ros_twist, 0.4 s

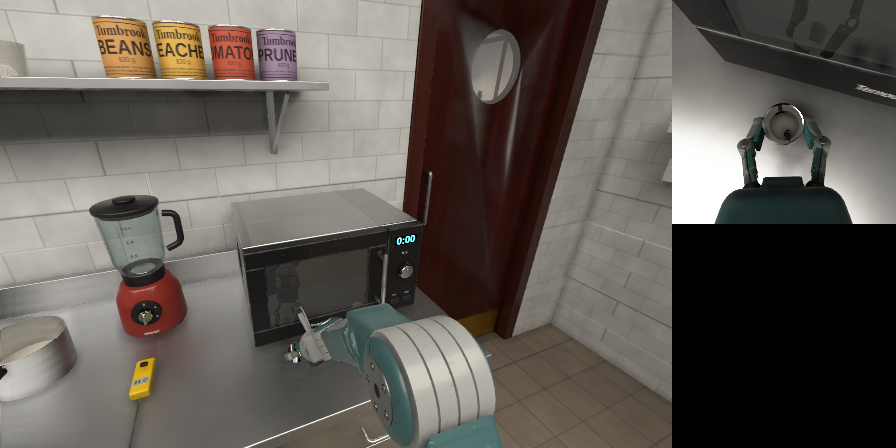R 619 308 919, 50 50 -71, 72 -70 1, 41. Base. Head 5 23. Camera 35 164 1519, 92 7 -39, 8 -100 0

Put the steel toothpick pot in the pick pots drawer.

twist: {linear: {x: 0.000, y: 0.000, z: 0.009}, angular: {x: 0.00, y: 0.00, z: 0.00}}
gripper: {position: 0.033}
cmd_vel: {linear: {x: 0.000, y: 0.000}, angular: {z: 0.000}}
head: {pan: 0.00, tilt: 0.00}
